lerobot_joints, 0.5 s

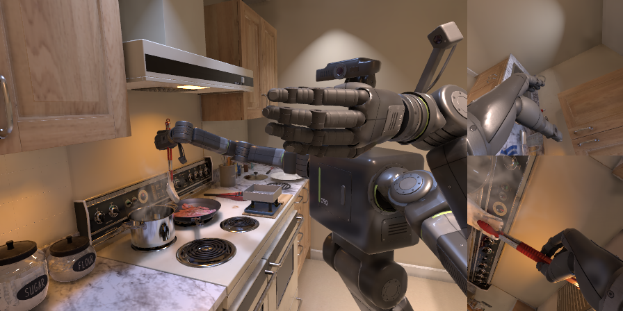R joints 92 63 -70 89 12 -100 -16, 483 -605 415, -28 -93 -25, 96 -27 -9, 9, tips 18 35 123, 22 59 125, 6 58 124, -12 56 121, -27 57 108. L joints 46 63 18 132 50 -82 131, 395 370 578, 83 -53 17, -55 -83 11, 96, tips 15 12 123, 21 -106 124, 4 -106 125, -13 -107 122, -28 -104 102. Torso joints 393. Base. Camera 550 687 567, -26 -95 -16, -96 27 -4
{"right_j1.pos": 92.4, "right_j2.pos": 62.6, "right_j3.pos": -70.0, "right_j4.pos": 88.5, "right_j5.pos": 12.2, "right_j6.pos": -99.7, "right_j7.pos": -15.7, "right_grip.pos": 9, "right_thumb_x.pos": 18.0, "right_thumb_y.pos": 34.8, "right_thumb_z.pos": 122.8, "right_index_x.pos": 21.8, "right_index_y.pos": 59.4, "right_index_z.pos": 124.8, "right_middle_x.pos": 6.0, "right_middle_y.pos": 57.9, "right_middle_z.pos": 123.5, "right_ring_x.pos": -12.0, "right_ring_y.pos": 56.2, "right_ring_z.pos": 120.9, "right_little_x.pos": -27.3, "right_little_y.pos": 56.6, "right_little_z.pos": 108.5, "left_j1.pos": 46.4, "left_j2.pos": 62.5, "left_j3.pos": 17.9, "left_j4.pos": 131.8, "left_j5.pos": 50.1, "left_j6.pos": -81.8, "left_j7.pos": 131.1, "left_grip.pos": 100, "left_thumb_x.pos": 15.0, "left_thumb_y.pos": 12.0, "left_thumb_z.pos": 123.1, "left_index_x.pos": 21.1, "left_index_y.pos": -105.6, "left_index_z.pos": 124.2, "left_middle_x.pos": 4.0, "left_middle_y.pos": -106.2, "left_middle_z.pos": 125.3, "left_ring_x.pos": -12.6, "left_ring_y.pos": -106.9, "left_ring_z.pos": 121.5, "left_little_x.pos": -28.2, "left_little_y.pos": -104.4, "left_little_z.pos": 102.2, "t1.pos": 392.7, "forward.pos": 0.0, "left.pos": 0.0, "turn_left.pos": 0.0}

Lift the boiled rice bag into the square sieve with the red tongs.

{"right_j1.pos": 91.8, "right_j2.pos": 77.4, "right_j3.pos": -71.1, "right_j4.pos": 103.8, "right_j5.pos": 10.6, "right_j6.pos": -106.9, "right_j7.pos": -12.5, "right_grip.pos": 0, "right_thumb_x.pos": 13.3, "right_thumb_y.pos": 73.4, "right_thumb_z.pos": 100.6, "right_index_x.pos": 19.6, "right_index_y.pos": 33.3, "right_index_z.pos": 112.0, "right_middle_x.pos": 4.9, "right_middle_y.pos": 45.4, "right_middle_z.pos": 116.8, "right_ring_x.pos": -11.3, "right_ring_y.pos": 50.1, "right_ring_z.pos": 118.7, "right_little_x.pos": -27.4, "right_little_y.pos": 56.4, "right_little_z.pos": 108.5, "left_j1.pos": 46.6, "left_j2.pos": 62.6, "left_j3.pos": 17.8, "left_j4.pos": 131.7, "left_j5.pos": 50.2, "left_j6.pos": -81.9, "left_j7.pos": 131.1, "left_grip.pos": 100, "left_thumb_x.pos": 15.0, "left_thumb_y.pos": 11.9, "left_thumb_z.pos": 123.1, "left_index_x.pos": 21.1, "left_index_y.pos": -105.6, "left_index_z.pos": 124.2, "left_middle_x.pos": 4.0, "left_middle_y.pos": -106.2, "left_middle_z.pos": 125.3, "left_ring_x.pos": -12.6, "left_ring_y.pos": -106.9, "left_ring_z.pos": 121.5, "left_little_x.pos": -28.2, "left_little_y.pos": -104.3, "left_little_z.pos": 102.2, "t1.pos": 392.1, "forward.pos": 0.0, "left.pos": 0.0, "turn_left.pos": 0.0}
